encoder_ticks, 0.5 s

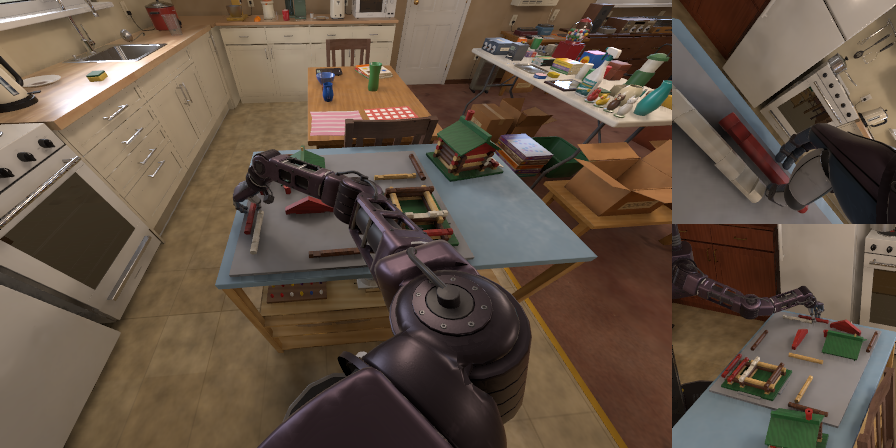R joints 63 36 -59 58 79 -54 -44, 651 -219 850, 16 -13 -98, 64 77 0, 26, tips 13 20 105, 20 59 105, 5 58 106, -8 34 56, -18 33 50. Torso joints 638. Base. Head -45 49. Camera 107 -57 1356, 46 -46 -76, -70 -71 0
2763,2455,1382,2703,2944,1433,1552,26,13,20,105,20,59,105,5,58,106,-8,34,56,-18,33,50,638,0,0,2048,1539,2606

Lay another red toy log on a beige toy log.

2760,2453,1382,2698,2945,1436,1547,13,13,25,105,20,51,105,5,52,106,-8,34,56,-18,33,50,638,0,0,2048,1540,2606
